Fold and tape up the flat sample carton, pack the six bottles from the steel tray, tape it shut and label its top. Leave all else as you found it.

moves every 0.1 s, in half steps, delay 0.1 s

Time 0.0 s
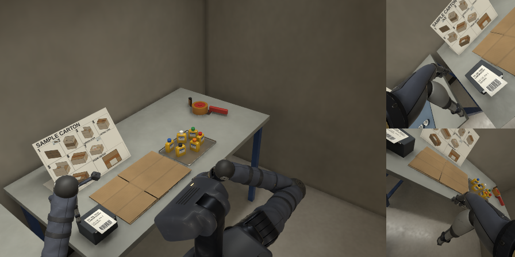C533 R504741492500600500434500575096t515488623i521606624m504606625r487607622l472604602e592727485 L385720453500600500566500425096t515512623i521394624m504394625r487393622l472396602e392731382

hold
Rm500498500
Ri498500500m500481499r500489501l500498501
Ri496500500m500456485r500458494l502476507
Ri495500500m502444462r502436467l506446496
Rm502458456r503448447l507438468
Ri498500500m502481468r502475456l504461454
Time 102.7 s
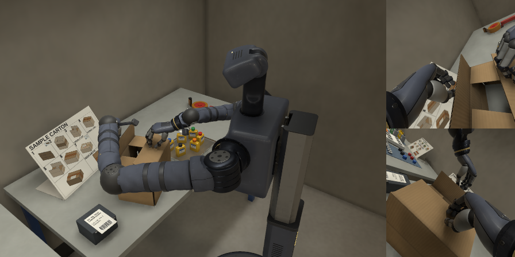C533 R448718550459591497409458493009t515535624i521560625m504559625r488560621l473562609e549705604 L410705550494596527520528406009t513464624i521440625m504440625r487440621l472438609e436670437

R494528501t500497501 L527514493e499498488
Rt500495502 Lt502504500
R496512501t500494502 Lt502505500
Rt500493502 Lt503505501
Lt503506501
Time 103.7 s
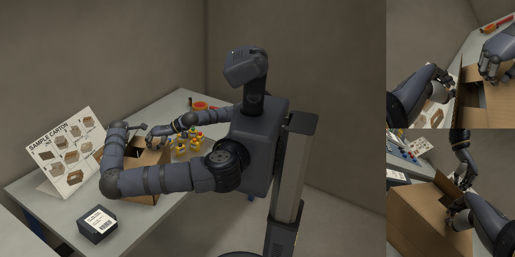C533 R447722550458591497409458493009t515536624i521560625m504560625r488560621l473562609e550706604 L419710548494596527520528406008t515464623i521440625m504440625r487440621l472438609e436671433

Rt500492502 L519554495t503508503
L512556497t503509503
Rt499491502 L504546499
L500530500t500508502
R498508500 L496510501t500508502
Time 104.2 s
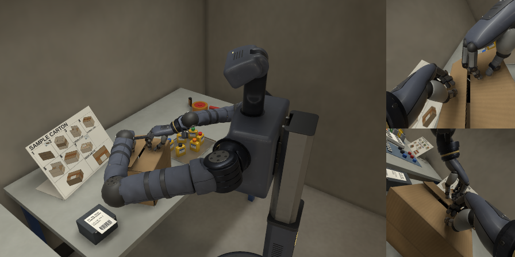C533 R447722550458591497409458493009t515536624i521560625m504560625r488560621l473562609e550706604 L424720547494596527520528406009t517465625i521440625m504440625r487440621l472438609e438677432

R496504501t499490502 L494498500t499508501
R496494501 L490480501
R496484501t499491501 L486466501t498507501e494472501
R506472499 L482462502e495472503
R516464496 L478466503t498504501
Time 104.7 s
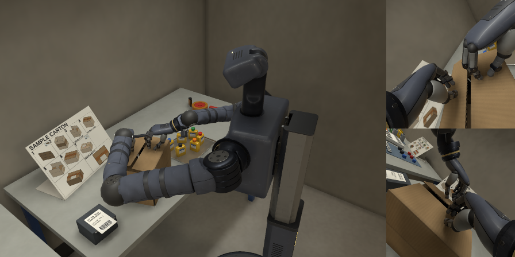C533 R446720550459591497409459494013t516532625i521560625m504560625r488560621l473562609e549706604 L423717547495596527520528406013t517469625i521440625m504440625r487440621l472438609e437675432

R522456497t498496500 L481464505t498502500
R520448497t500504499 L483456504
R514432497t500507499 L488436503t499498499
R505420497t501507499e467462515 L496420501t500495499
R501440498 L500440500t501495499
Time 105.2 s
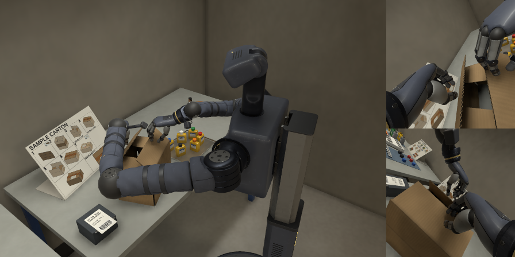C533 R451707550459591497409459494015t515530625i521560625m504560625r488560621l473562609e547701607 L418705548494596527520527406016t514471625i521440625m504440625r487440621l472438609e436669433

R500474500 L500476500
Rt500501500 L500498500
hold
hold
hold
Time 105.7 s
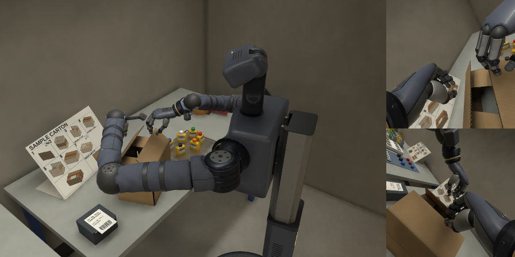C533 R451699549459591497409459493011t515534624i521560625m504560625r488560621l473562609e543697608 L418698548494596527520527406011t515467624i521440625m504440625r487440621l472438609e436665434

Lt502499500i500498501m500500501
Lt522490498i501482502m500490504r500497501
Lt542473487i503448495m500461506r499484504l497492501
Lt547457472i505432481m500431495r496445498l492474498
Lt528448459i505438472m501421475r496432486l486454487
Lt502453459i503465476r497439476l489453480
Lt493471474i501485487m501476482r499465476l495466479
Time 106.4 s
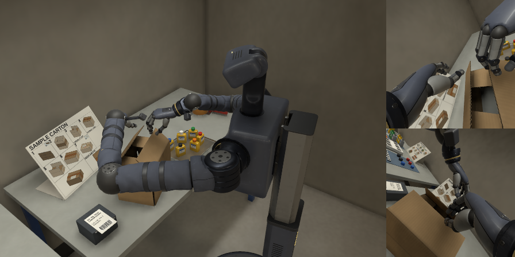C533 R451699549459591497409459494011t515534624i521560625m504560625r488560621l473562609e543697608 L418698548494596527520527406038t567427600i526373612m503374624r484391622l464413608e436666434

Lt494487488i500495494m500492491
Lt495495497r500494493l502493493
R499490511495502503500t500493500i500507500m500507500r500507500l500507500 Lt494498501l501497497
R495462538482504511500 Lt495498501i500499499
R493438564471506518500
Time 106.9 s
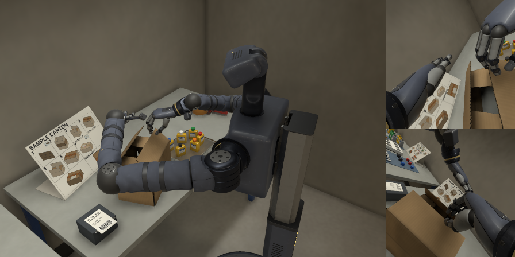C533 R450698550458591496410458495013t515533624i521561625m504561625r488561621l473563609e544696608 L418698548494596527520527406029t558397574i527357597m504347602r483356598l460378586e436666434

R492428576468508520500t500491500i500509500m500509500r500509500l500509500
R494430576468508520500t500495500i500505500m500505500r500505500l500506500 Lt501500500
R498440575468506520500t500488500i500512500m500512500r500512500l500512500 Lt499499500
R503452578468508519500t500496500i500503500m500503500r500503500l500503500
R512464581469514516500t500489500i500510500m500510500r500510500l500509500 Lt501500500
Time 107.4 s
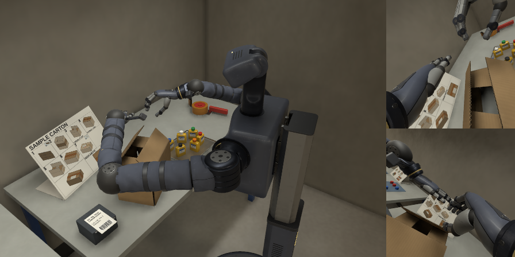C533 R448681568442578475418444514036t515522624i521573625m504573625r488573622l473575609e560690614 L418698548494596527520527406030t556396575i527356597m504347602r483356598l460378586e436666434

R521476583474518511500t500491500i500508500m500508500r500508500l500508500 Lt500499500
R528490586476524502500
R535504588479530497500
R542516591480532495500 Lt498499500
R544520586482530494500e574432498 Lt499499500
